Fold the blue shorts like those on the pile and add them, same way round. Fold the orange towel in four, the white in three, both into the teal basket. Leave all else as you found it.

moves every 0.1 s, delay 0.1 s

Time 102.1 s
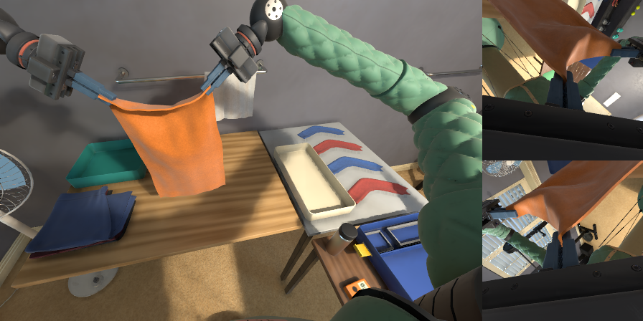C544 R479543361430561463565576502003e633555359 L429544350579561493561424523003e311526252

hold
hold
hold
hold
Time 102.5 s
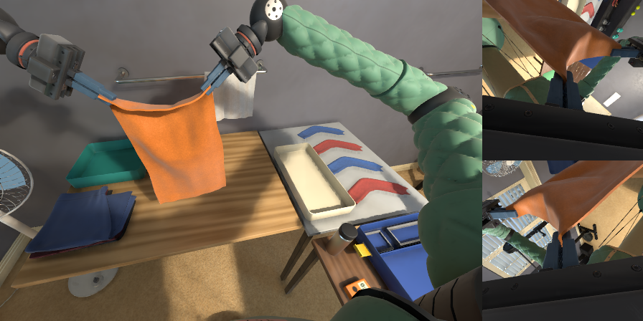C544 R479543361430561463565576502003e633555359 L429544350579561493561424523003e311526252

hold
hold
hold
hold
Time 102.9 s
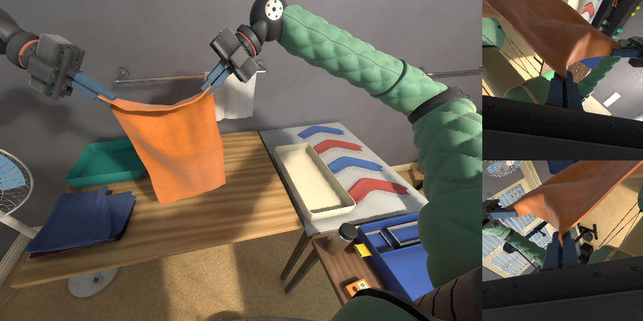C544 R479543361430561463565576502003e633555359 L429544350579561493561424523003e311526252

hold
hold
hold
hold
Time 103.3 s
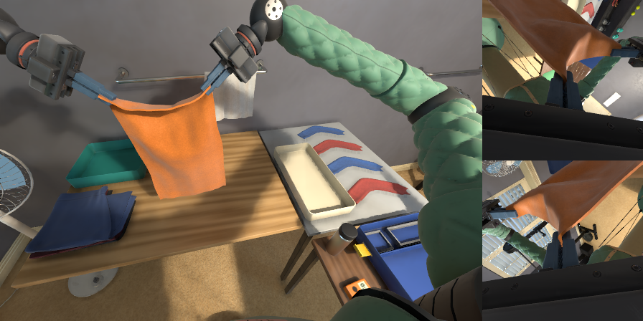C544 R479543361430561463565576502003e633555359 L429544350579561493561424523003e311526252

hold
hold
hold
hold
